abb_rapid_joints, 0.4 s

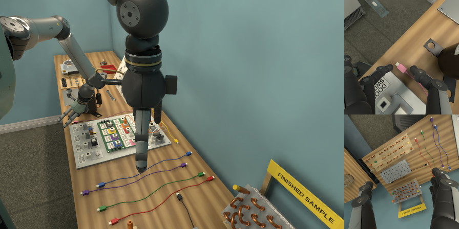R joints 141 20 -127 94 -72 46 65, 540 -147 522, 0 0 -100, 0 100 0, 126, tips 0 -75 145, 23 74 147, 0 74 147, -23 74 147. L joints 55 89 -120 92 -55 -14 -21, 57 646 47, -48 21 -85, 45 89 -4, 37, tips 0 28 145, 23 -102 129, 0 -27 147, -23 -103 129. Torso joints 927. Base. Camera 573 -517 807, 4 85 -53, 100 -2 5
T_ROB_R: MoveAbsJ [140.9,20.0,-127.5,93.7,-71.5,45.7,65.3], vmax, fine, tool0;
T_ROB_R: g_MoveTo 126.1;
T_ROB_R: Set_thumb [0.0,-75.3,145.1];
T_ROB_R: Set_index [23.0,73.6,146.7];
T_ROB_R: Set_middle [0.0,73.6,146.7];
T_ROB_R: Set_ring [-23.0,73.6,146.7];
T_ROB_L: MoveAbsJ [54.5,88.9,-119.9,92.2,-54.7,-13.5,-21.5], vmax, fine, tool0;
T_ROB_L: g_MoveTo 36.8;
T_ROB_L: Set_thumb [0.0,27.8,144.6];
T_ROB_L: Set_index [23.0,-102.4,129.1];
T_ROB_L: Set_middle [0.0,-26.8,146.7];
T_ROB_L: Set_ring [-23.0,-102.6,129.2];
Set_torso [927.3];
Set_base [0.0,0.0,0.0];

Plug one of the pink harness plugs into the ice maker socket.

T_ROB_R: MoveAbsJ [140.8,19.8,-127.6,93.5,-71.5,45.8,65.2], vmax, fine, tool0;
T_ROB_L: MoveAbsJ [50.6,88.5,-122.5,90.1,-41.1,-10.1,-24.1], vmax, fine, tool0;
T_ROB_L: Set_thumb [0.0,27.8,144.4];
T_ROB_L: Set_index [23.0,-102.3,129.2];
T_ROB_L: Set_middle [0.0,-26.9,146.6];
T_ROB_L: Set_ring [-23.0,-102.5,129.3];
